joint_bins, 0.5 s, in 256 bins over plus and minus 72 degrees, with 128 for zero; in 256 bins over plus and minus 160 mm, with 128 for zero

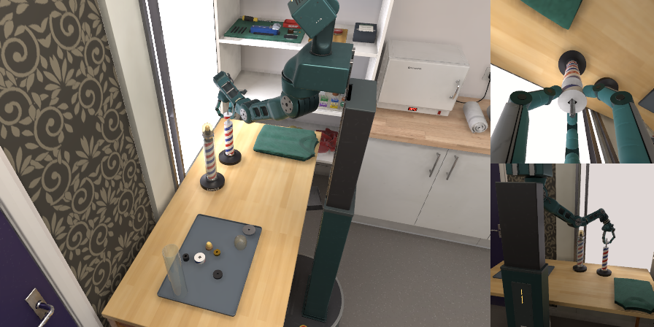R joints 40 51 56 -30 -79 -132, 499 -424 294, 0 0 -100, -1 100 0, 41, tips 0 -28 152, 25 14 152, -26 15 152. Torso joints 790. Base. Camera -56 1059 1271, 23 -73 -64, -96 -29 -1

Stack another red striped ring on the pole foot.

128 126 118 127 138 134 45 128 129 128 128 127 128 130 127 127 128 128 128 128
